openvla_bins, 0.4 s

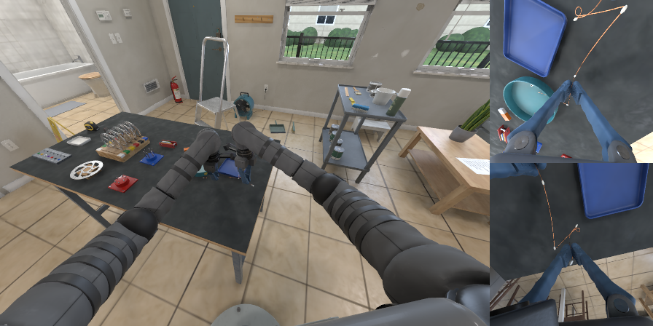R 7 81 755, 5 75 66, 43 -61 67, 0. L -145 67 793, -5 59 81, -10 80 -59, 0. Camera 633, 0 -74 -67

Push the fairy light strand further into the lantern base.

128 127 131 128 127 129 0 128 127 131 128 128 129 0
